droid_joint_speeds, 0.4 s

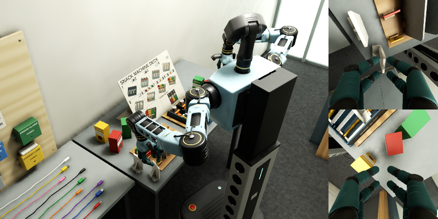R joints 123 76 -122 131 96 -85 76, 361 -270 966, 0 0 -100, 92 -39 0, 16, tips 18 -16 131, 19 16 131, -19 16 131, -19 -16 131. L joints 85 141 -99 139 -87 92 -98, 124 426 909, -23 -18 -96, -9 -98 20, 15, tips 19 15 131, 19 -16 131, -19 -15 131, -19 15 131. Torso joints 682. Base. Camera -635 977 1948, 61 -49 -63, -62 -78 1

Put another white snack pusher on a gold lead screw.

[0.00, 0.00, 0.00, -0.01, 0.00, 0.00, 0.00, 0.86, 0.000, 0.000, 0.000, 0.000, 0.000, 0.000, 0.000, 0.000, 0.000, 0.000, 0.000, 0.000, -0.04, -0.02, -0.16, 0.00, -0.12, -0.15, 0.00, 0.93, 0.000, -0.015, -0.001, 0.000, 0.014, 0.000, 0.000, 0.011, 0.000, 0.000, -0.014, -0.001, 0.000, 0.000, 0.000, 0.000]
